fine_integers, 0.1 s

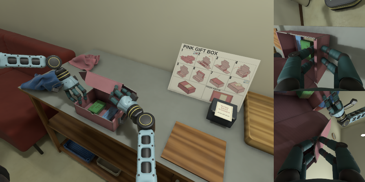R 565 -78 179, 46 89 3, -76 37 53, 0, tips 19 -7 131, 19 6 129, -19 5 129, -19 -8 132. L 527 117 61, 0 -55 -83, 0 83 -55, 7, tips 19 11 129, 19 -12 130, -19 -12 130, -19 11 130. Base. Camera 126 -387 614, 70 33 -63, 46 -89 5
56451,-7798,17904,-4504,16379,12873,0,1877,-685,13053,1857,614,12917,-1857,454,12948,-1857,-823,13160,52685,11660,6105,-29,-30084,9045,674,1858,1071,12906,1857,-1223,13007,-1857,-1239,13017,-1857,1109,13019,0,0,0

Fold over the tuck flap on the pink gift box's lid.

55889,-7907,18788,-2660,18687,14748,0,1876,915,12151,1857,-1685,11569,-1857,-1610,11741,-1857,2178,11111,52660,11689,6198,-41,-30035,9216,0,1859,-444,12202,1857,1549,11367,-1857,1547,11371,-1857,-1776,11329,-5,-1,0
